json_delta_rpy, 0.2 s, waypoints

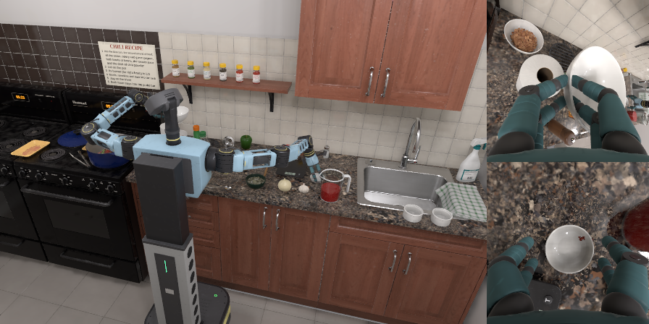R 551 -621 45, 10 -37 -92, -96 -27 1, 95, tips 19 -56 131, 19 56 131, -19 56 131, -19 -56 131. L 533 290 320, 63 -39 -68, 7 -84 54, 0, tips 18 8 130, 19 -5 129, -19 -8 129, -19 6 130. Base. Camera -1255 -700 1161, 83 24 -51, 27 -96 0

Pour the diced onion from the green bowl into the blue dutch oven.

{"right": {"position": {"x": 6.0, "y": 32.2, "z": 35.7}, "rotation": {"roll": -0.4, "pitch": -0.7, "yaw": 5.9}, "grip": 1.00, "thumb": {"thumb_x": 0.0, "thumb_y": -10.5, "thumb_z": 0.0}, "index": {"index_x": 0.0, "index_y": 9.9, "index_z": 0.0}, "middle": {"middle_x": 0.0, "middle_y": 9.9, "middle_z": 0.0}, "ring": {"ring_x": 0.0, "ring_y": -9.9, "ring_z": 0.0}}, "left": {"position": {"x": -0.8, "y": 0.2, "z": 1.1}, "rotation": {"roll": -0.4, "pitch": -0.1, "yaw": 0.0}, "thumb": {"thumb_x": 1.0, "thumb_y": -23.8, "thumb_z": -14.4}, "index": {"index_x": 0.0, "index_y": 33.0, "index_z": -26.0}, "middle": {"middle_x": 0.0, "middle_y": 33.5, "middle_z": -24.6}, "ring": {"ring_x": 0.0, "ring_y": -35.0, "ring_z": -28.0}}}
